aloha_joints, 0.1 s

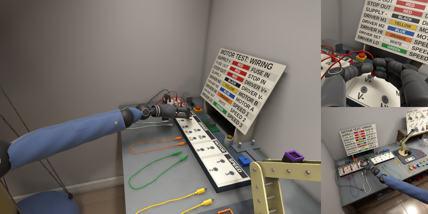R joints 16 18 -33 80 19 -16 103, 981 -174 103, 98 7 -21, 10 -98 19, 1, tips 0 -15 158, 15 6 161, -15 11 160. Torso joints 934. Base. Camera 543 -840 538, 34 81 -47, 92 -39 0
[0.276, 0.308, -0.572, 1.401, 0.327, -0.273, 1.795, 0.01, 0.000, -0.015, 0.158, 0.015, 0.006, 0.161, -0.015, 0.011, 0.160, 0.934, 0.000, 0.000, 0.000]

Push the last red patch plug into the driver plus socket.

[0.276, 0.265, -0.535, 1.279, 0.327, -0.013, 1.925, 0.00, 0.000, -0.003, 0.152, 0.015, -0.005, 0.155, -0.015, 0.002, 0.155, 0.933, 0.000, 0.000, 0.000]
